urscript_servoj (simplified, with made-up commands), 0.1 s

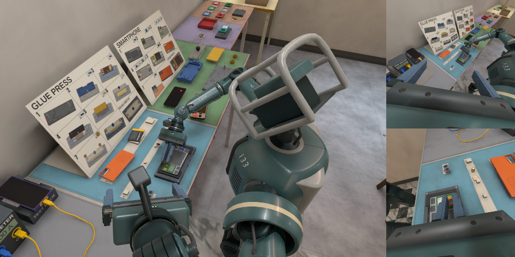R joints 75 63 -98 106 -47 39 -75, 426 -138 56, 6 81 -58, 100 -8 1, 12. L joints 57 96 0 108 -36 86 -25, 293 314 492, 47 -72 -50, -87 -48 -12, 110. Torso joints 488. Base. Camera 138 585 932, 18 -72 -67, -96 -27 4
right: servoj([1.3045, 1.1003, -1.7096, 1.8533, -0.8180, 0.6769, -1.3169])
right: rq_move(227)
left: servoj([1.0019, 1.6763, 0.0072, 1.8827, -0.6296, 1.4939, -0.4288])
left: rq_move(0)
set_torso([0.488])
set_base([0.000, 0.000, 0.0000])

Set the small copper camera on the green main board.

right: servoj([1.2812, 1.1067, -1.7117, 1.8628, -0.8200, 0.6631, -1.3356])
right: rq_move(230)
